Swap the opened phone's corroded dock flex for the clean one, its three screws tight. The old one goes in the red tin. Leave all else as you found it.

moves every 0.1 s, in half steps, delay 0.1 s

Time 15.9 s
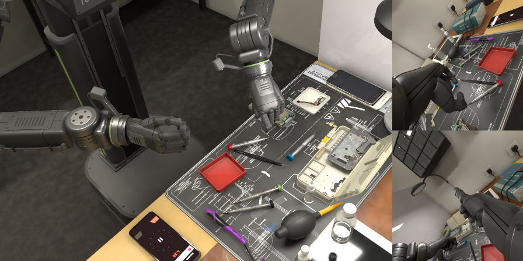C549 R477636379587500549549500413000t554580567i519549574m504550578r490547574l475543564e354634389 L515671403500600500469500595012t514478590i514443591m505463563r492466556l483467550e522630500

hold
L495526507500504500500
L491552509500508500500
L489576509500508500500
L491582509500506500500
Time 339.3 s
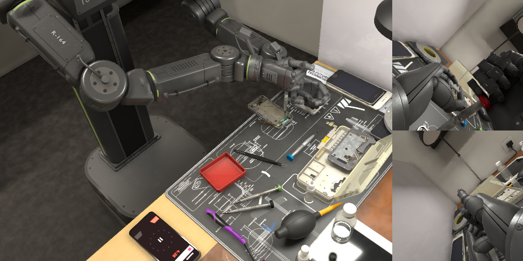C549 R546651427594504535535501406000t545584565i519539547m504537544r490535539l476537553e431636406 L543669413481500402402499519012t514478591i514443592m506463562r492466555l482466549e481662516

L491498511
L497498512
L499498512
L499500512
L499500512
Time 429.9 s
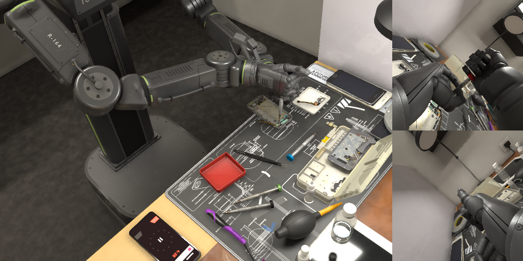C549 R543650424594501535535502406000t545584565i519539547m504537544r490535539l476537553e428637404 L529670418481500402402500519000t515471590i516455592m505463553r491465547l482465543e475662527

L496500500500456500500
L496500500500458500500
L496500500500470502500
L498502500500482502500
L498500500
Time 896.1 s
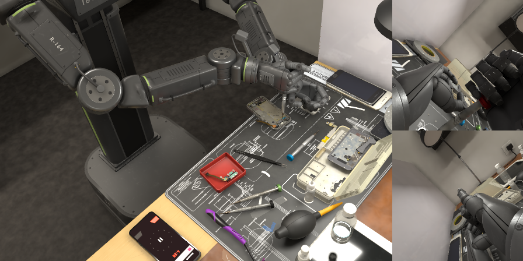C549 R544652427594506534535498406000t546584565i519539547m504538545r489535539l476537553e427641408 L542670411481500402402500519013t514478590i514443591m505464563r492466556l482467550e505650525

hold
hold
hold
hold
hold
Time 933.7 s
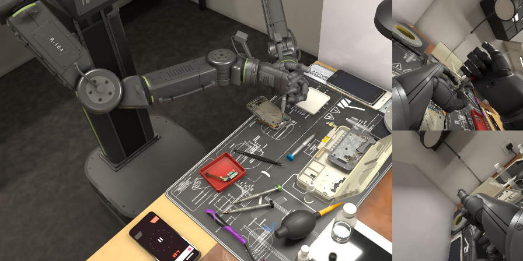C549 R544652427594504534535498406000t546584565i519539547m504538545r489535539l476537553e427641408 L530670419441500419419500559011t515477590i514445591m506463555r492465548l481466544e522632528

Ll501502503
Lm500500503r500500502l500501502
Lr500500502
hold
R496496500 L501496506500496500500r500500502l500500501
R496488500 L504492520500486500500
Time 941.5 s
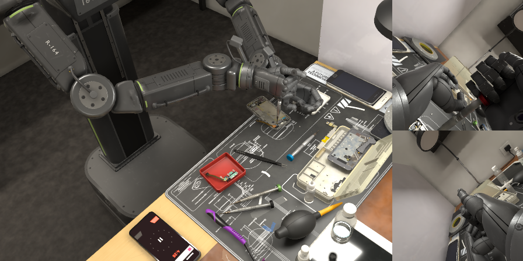C549 R541652423594504535535498406000t546584565i519539547m504538545r489535539l476537553e424642405 L539670409481500402402500519012t514478590i514444591m506464562r492466556l482468550e502652524

R500498496 L502498496
hold
R500498498 L500498498
hold
R498498498
hold
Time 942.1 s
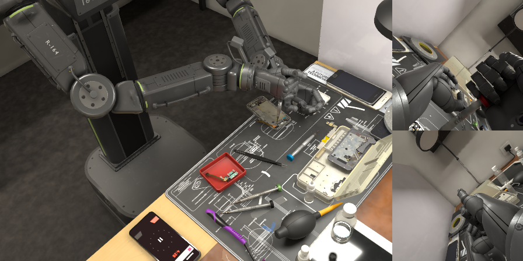C549 R542652422594504535535498406000t546584565i519539547m504538545r489535539l476537553e424642405 L539670408481500402402500519012t514478590i514444591m506464562r492466556l482468550e503652523

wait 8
R496498504 L496498500
R493498507e502496498 L496496502
R491498509
R491498509 L496496502
R493498509 L494496503
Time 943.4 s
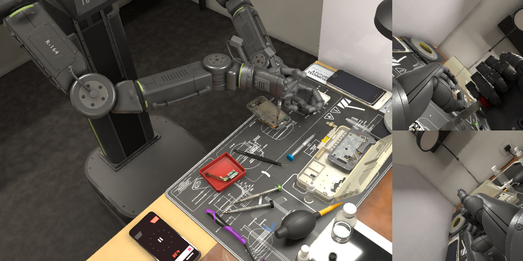C549 R541652423594504534535498406000t546584565i519539547m504538545r489535539l476537553e424641405 L539670408481500402402500519012t514478590i514444591m506464562r492466556l482468550e503651523

R493498507
R494498505 L494496503
R494498503 L496496502
R496494502 L496496502
R496490500
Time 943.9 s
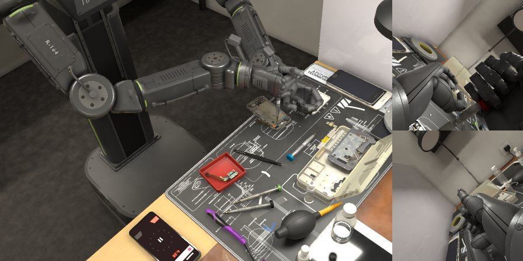C549 R540652424594504534535498406000t546584565i519539547m504538545r489535539l476537553e423642405 L539669409481500402402500519012t514478590i514444591m506464562r492466556l482468550e502652524

R498490500
hold
hold
hold
R507498505 L507500505
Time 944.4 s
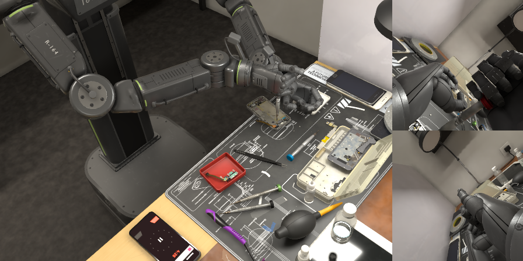C549 R540651424594504534535498406000t546584565i519539547m504538545r489535539l476537553e423642405 L539669409481500402402500519012t514478590i514444591m506464562r492466556l482468550e502652524

R515496510 L514500513
R519496512 L518500514
R515498510 L516500512
R509498505
R502498502
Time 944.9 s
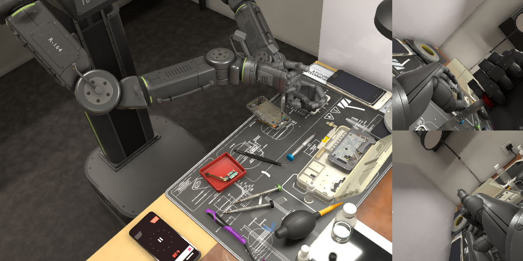C549 R544651426594504535535498406000t546584565i519539547m504538545r489535539l476537553e426641407 L542670411481500402402500519012t514478590i514444591m506464562r492466556l482468550e504650525

hold
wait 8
R496500502498500500500
R496502502
R496502502
hold
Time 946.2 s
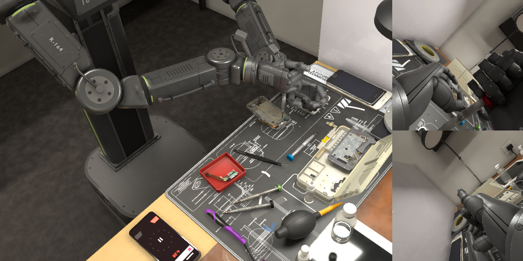C549 R544651427594504534535498406000t546584565i519539547m504538545r489535539l476537553e427641408 L542670411481500402402500519012t514478590i514444591m506464562r492466556l482468550e505650525

R498500500
hold
hold
hold
R496498500
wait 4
R498500500
R498502500
hold
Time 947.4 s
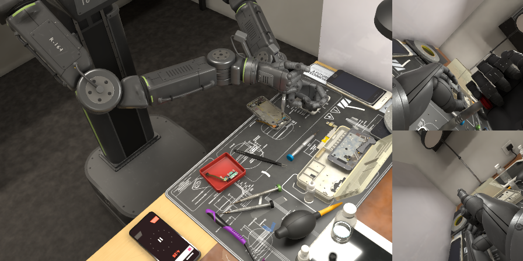C549 R544651427594504534535498406000t546584565i519539547m504538545r489535539l476537553e427641408 L542670411481500402402500519012t514478590i514444591m506464562r492466556l482468550e505649525

hold
hold
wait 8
L502496520
L508496537500502500500
L507496547500512498500
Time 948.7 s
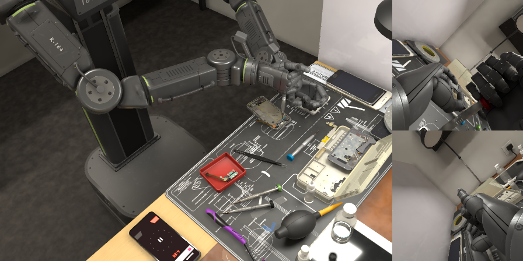C549 R544652427594504534535498406000t546584565i519539547m504538545r489535539l476537553e427641408 L543670413481500402402500519012t514478590i514444591m506464562r492466556l482468550e505649526

L503496546500526498500
L488498538500536500500
L473498531500540500500
L457498525500540500500
L448498520500542500500
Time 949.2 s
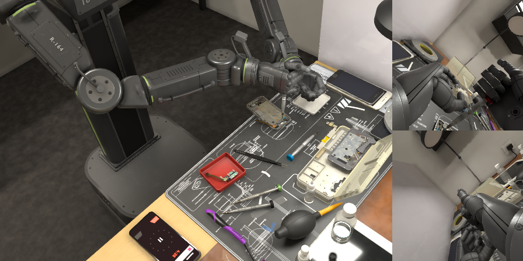C549 R544652427594505534535498406000t546584565i519539547m504538545r489535539l476537553e427641408 L541669421462500408408500538012t514478590i514444591m506464562r492466556l482468550e516638532

L451498510500542500500
L459498497500540500500
L468498486502532500500
L476498481502524500500
L484498482
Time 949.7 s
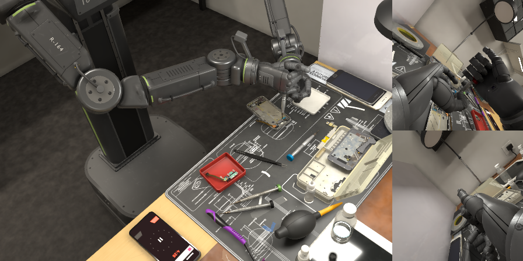C549 R544652427594505534535498406000t546584565i519539547m504538545r489535539l476537553e427641408 L531669422439500421421500561012t514478590i514444591m506464562r492466556l482468550e522630530

L488498487
hold
hold
L498498498
hold
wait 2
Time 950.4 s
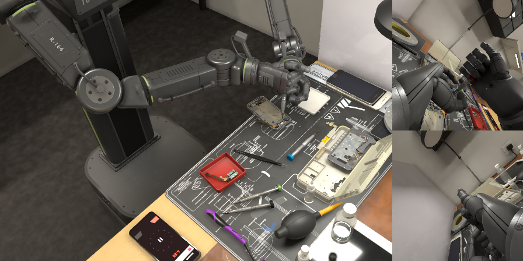C549 R544652427594505534535498406000t546584565i519539547m504538545r489535539l476537553e427641408 L530669420436500423423500564012t514478590i514444591m506464562r492466556l482468550e523629526

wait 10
Lt500495500i500505500
hold
hold
Li500505500
Lt500499500i500505500
Lt500499500
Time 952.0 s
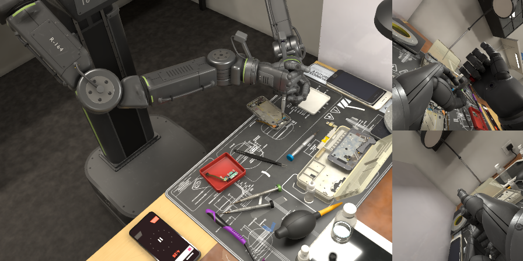C549 R544652427594505534535498406000t546584565i519539547m504538545r489535539l476537553e427641408 L530669420436500423423500564005t514474590i515449592m506464562r492466556l482468550e523629526

Lt500498500i500505500
Lt500497500i500505500
Lt500496501i500505500
Lt501500500i500501499
Lt501498498i501503497m500500499r500500499
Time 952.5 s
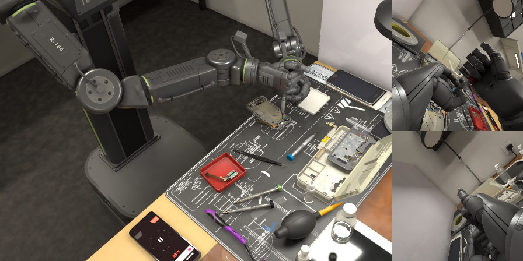C549 R544652427594505534535498406000t546584565i519539547m504538545r489535539l476537553e427641408 L530669420436500423423500564000t514472591i515454593m506464562r492466556l482468550e523629526

Lt501495497i501506496m500500498r500500497l501499498
Lt500493496i501507496m500500497
Li501506497
Li501507496m500500497r500500498l500500498
Lr500500498
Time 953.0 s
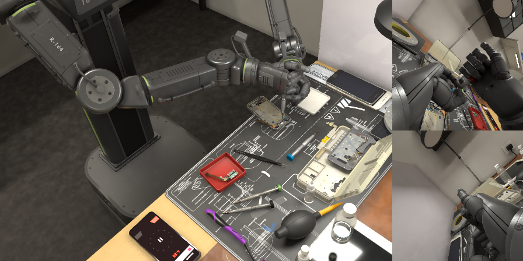C549 R544652427594505534535498406000t546584565i519539547m504538545r489535539l476537553e427641408 L530669420436500423423500564000t515471590i516455592m506464560r492466553l483467548e523629526

L498500500m500500497r500500498l500500498
Lr500500498l500499498
hold
L496500500m500500497r500500498l500499498
hold
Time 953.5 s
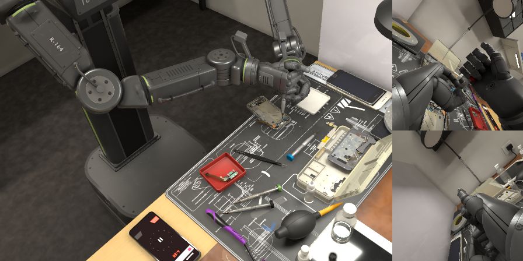C549 R544652427594504534534498406000t546584565i519539547m504538545r489535539l476537553e427641408 L530669420436500423423500564000t515471590i516455591m506464556r492466550l482466545e523629526

Lr500499498
hold
L498502500m500499499l500499499
hold
Lr499499499
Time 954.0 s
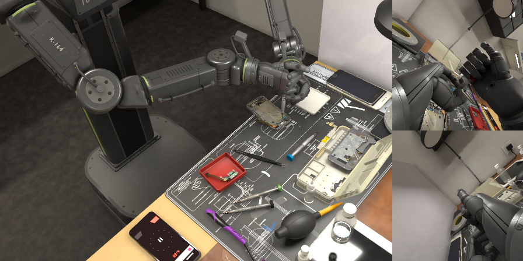C549 R544652427594505534534498406000t546584565i519539547m504538545r489535539l476537553e427641408 L530670420436500423423500564000t515471590i516455591m506464553r492465548l482465543e523630526

hold
hold
hold
hold
hold
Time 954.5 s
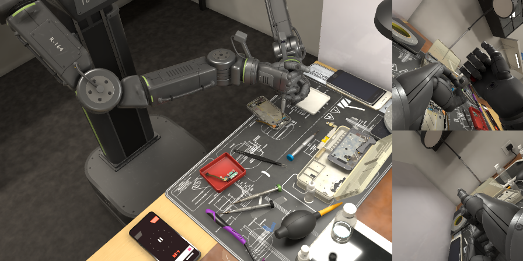C549 R544652427594504534535498406000t546584565i519539547m504538545r489535539l476537553e427641408 L530670420436500423423500564000t515471590i516455591m506463553r491464547l482465543e523630526

hold
hold
hold
hold
L496502500500498500500
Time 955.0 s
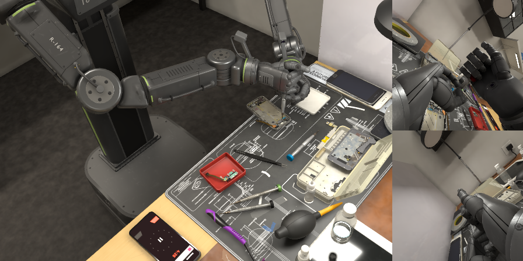C549 R544652427594504534535498406000t546584565i519539547m504538545r489535539l476537553e427641408 L530670420436500423423500564000t515471590i516455591m506463553r491464547l482465543e523630526

L496502500500486500500
L496502500500472500500
L496502500500462500500
L494500501500458500500
L494500501500456500500
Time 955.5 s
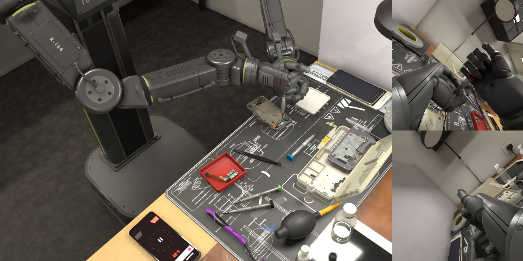C549 R544652427594505534535498406000t546584565i519539547m504538545r489535539l476537553e427641408 L530670419446500416416500554000t515471590i516455591m506463553r491464547l482465543e520634530

L496500502500458500500
L496502504500470500500
hold
L498502502
hold
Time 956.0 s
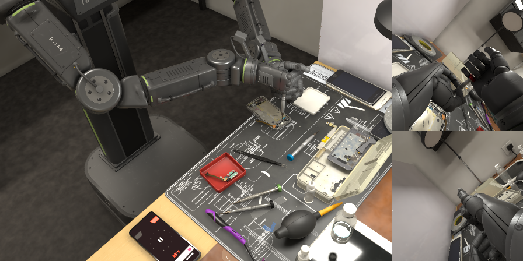C549 R544652427594504535535498406000t546584565i519539547m504538545r489535539l476537553e427641408 L530670419468500405405500532000t515471589i516456591m506463553r491464547l482465543e505647535

hold
hold
hold
L496500500500488500500e474522499
L496500500500476500500
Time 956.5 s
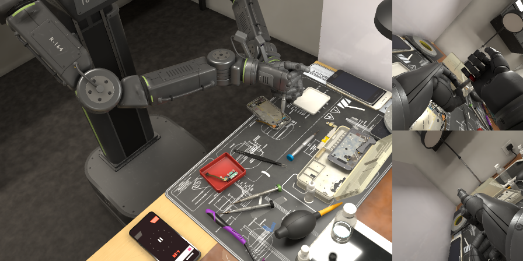C549 R544652427594504534535498406000t546584565i519539547m504538545r489535539l476537553e427641408 L531670419469500405405500531000t515471590i516456591m506463553r491464547l482465543e505647535

L496500500500468500500
L496500502500464500500
L496500502500464500500
L496502502500462500500
L496502502500462500500
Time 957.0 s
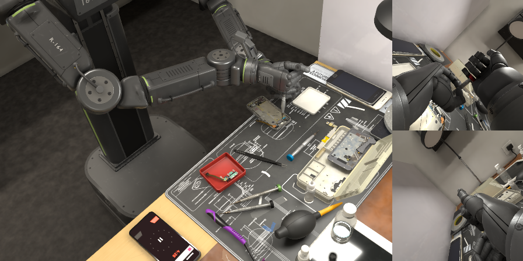C549 R544652427594504535535498406000t546584565i519539547m504538545r489535539l476537553e427641408 L531670419491500400400500509000t515471589i516456591m506463553r491464547l482465543e489658534

L496502502500464500500
L498502502500476500500
L498502502500486500500
hold
hold
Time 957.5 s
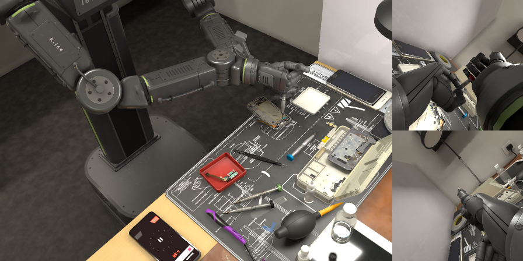C549 R544652427594504534535498406000t546584565i519539547m504538545r489535539l476537553e427641408 L531670420510500401401500490000t515471590i516456591m506463553r491464547l482465543e478662529

hold
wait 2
Lt500497499i501503499
Lt500501500i500501500
Li500499500
Lt500502500i500498500
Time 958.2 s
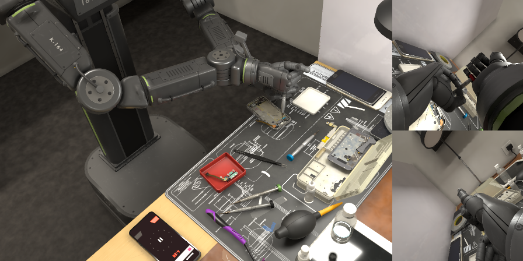C549 R544652427594504534535498406000t546584565i519539547m504538545r489535539l476537553e427641408 L531670420510500401401500490000t516472590i516455592m506463553r491464547l482465543e478662529

Lt500502500i500497500
Lt500503500i500497500
Lt499508501i498490500m500501504r500500501l500502502
Lt499505501m500500505r500502505l500501502
Lt499502501m499500506l500502505
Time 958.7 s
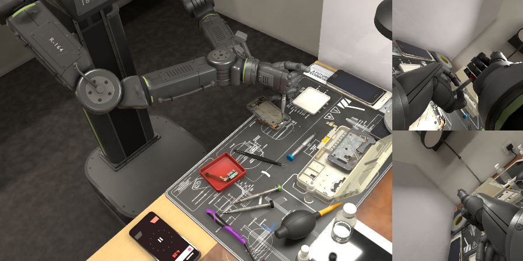C549 R544652427594504534535498406000t546584565i519539547m504538545r489535539l476537553e427641408 L531670420511500401401500489009t515477590i515448592m506463555r491464548l482466544e478662529

Lm499500505r500501503
Lt500499500m500500504r500500502l500500502
Lm500500503r500500502l501500501
Lm500500502l501500501
Lr500500502
L497496506500504500500r500500502l500500501
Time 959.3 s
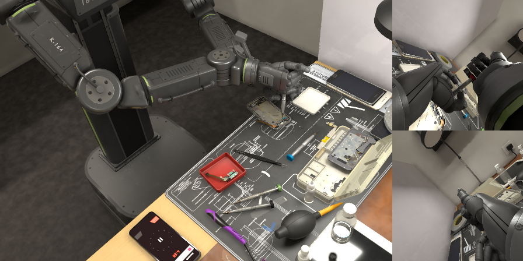C549 R544652427594504534535498406000t546584565i519539547m504538545r489535539l476537553e427641408 L531670420511500401401500489012t514478591i514443592m505463562r491466553l482467548e478662529

L494490519500510500500l500500502
L499490528500516500500
L510492531500520500500
L527496525500520500500
L546496513500520500500
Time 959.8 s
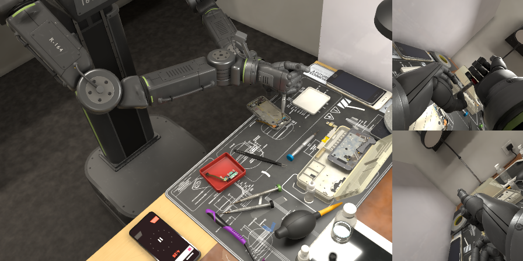C549 R544652427594504534535498406000t546584565i519539547m504538545r489535539l476537553e427641408 L532669424501500400400500499012t514478591i514443592m505464562r491466555l482467550e482659536

L558498497500520500500
L560500483500520500500
L548500466500520500500
L531498450500520500500
L509500441502516500500
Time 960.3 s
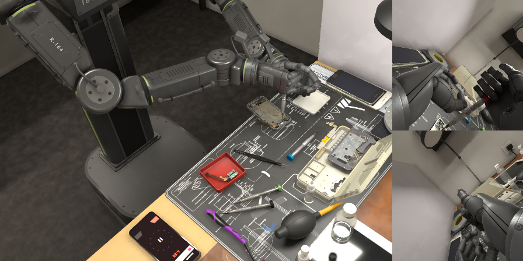C549 R544652427594505534535498406000t546584565i519539547m504538545r489535539l476537553e427641408 L543669421487499401401500513012t514478591i514443592m505464562r491466555l482467550e500652533

L495502438502510500500
L488504451
L491502471
L495500489
hold
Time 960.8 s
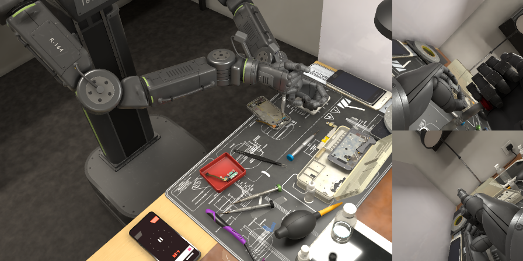C549 R544652427594504534535498406000t546584565i519539547m504538545r489535539l476537553e427641408 L542670411481500402402500519012t514478591i514443592m505464562r491466555l482467550e502652525

hold
hold
L494498501
L492498501
L488498501
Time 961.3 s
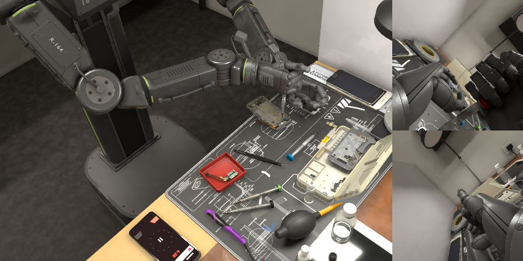C549 R544652427594504534535498406000t546584565i519539547m504538545r489535539l476537553e427641408 L542670411481500402402500519012t514478591i514443592m505464562r491466555l482467550e502652525

L488498503
L491498505
L495498509
L497498512
L499498512
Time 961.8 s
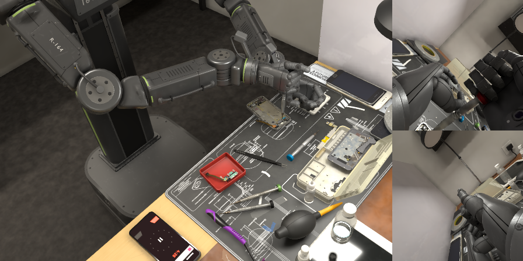C549 R544652427594504534535498406000t546584565i519539547m504538545r489535539l476537553e427641408 L541670412481500402402500519011t515477591i514443592m505464562r491466555l482467550e501653526

L500498514
L497498512
L497498512
L497498512
L499500512
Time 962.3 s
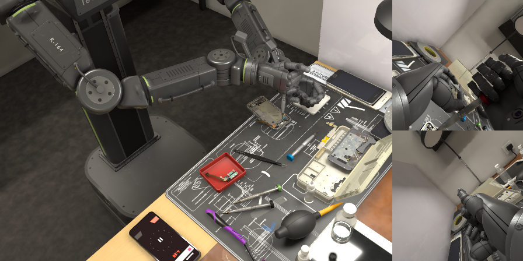C549 R544652427594505534535498406000t546584565i519539547m504538545r489535539l476537553e427641408 L541670415481500402402500519011t515477591i514443592m505464562r491466555l482467550e501652528

L499500512
Lt499501500
L498498504t500501500
hold
hold
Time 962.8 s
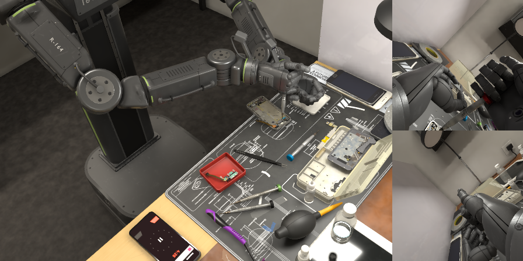C549 R544652427594505534535498406000t546584565i519539547m504538545r489535539l476537553e427641408 L541670417481500402402500519012t514478591i514443592m505464562r491466555l482467550e502651530

R498496500
R496492500
hold
hold
L502496500
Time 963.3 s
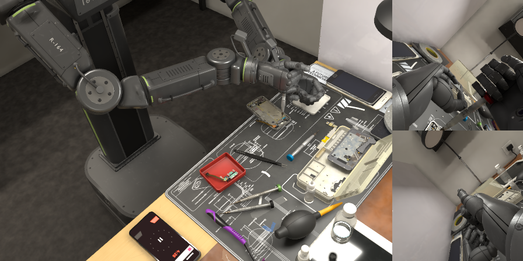C549 R544651427594504535535498406000t546584565i519539547m504538545r489535539l476537553e427641408 L541670417481500402402500519012t514478591i514443592m505464562r491466555l482467550e502651530

L506496497
L505494487
L501494478
R498498500 L499494470
L497494470
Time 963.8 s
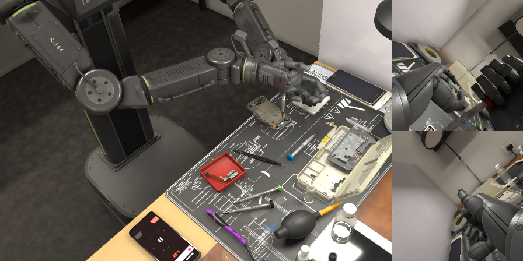C549 R544651427594504534535498406000t546584565i519539547m504538545r489535539l476537553e427641408 L543669414481500402402500519012t514478591i514443592m505464562r491466555l482467550e502651529

L496496480
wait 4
L498498498
hold
hold
hold
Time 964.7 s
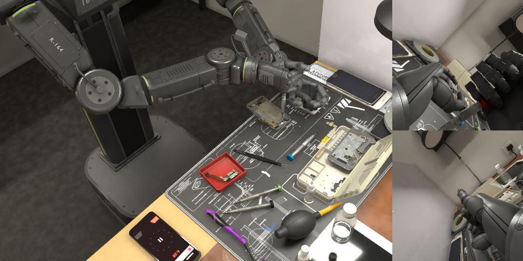C549 R544651427594504534535498406000t546584565i519539547m504538545r489535539l476537553e427641408 L542669411481500402402500519012t514478591i514443592m505464562r491466555l482467550e502652525

R487498493 L487502495
R479498488 L479504490
R476500485 L476504487
R481500488 L479502488
hold
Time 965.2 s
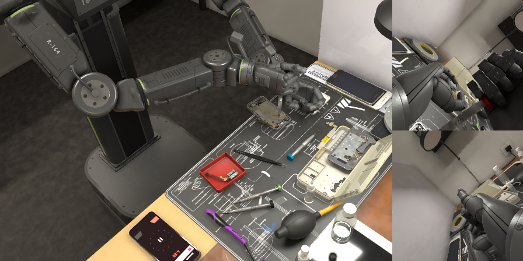C549 R541651425594504534534498406000t546584565i519539547m504538545r489535539l476537553e424642405 L539670409481500402402500519012t514478591i514443592m505464562r491466555l482467550e499654523

R494500499
hold
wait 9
R498500500
hold
hold
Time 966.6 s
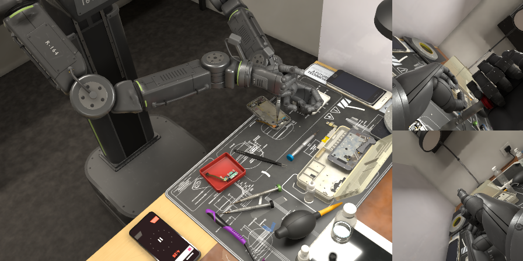C549 R541651424594504534535498406000t546584565i519539547m504538545r489535539l476537553e423642405 L539670409481500402402500519012t514478591i514443592m505464562r491466555l482467550e499654523

hold
R498498498 L498498498
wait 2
R498498498 L498498498
R500498498
hold
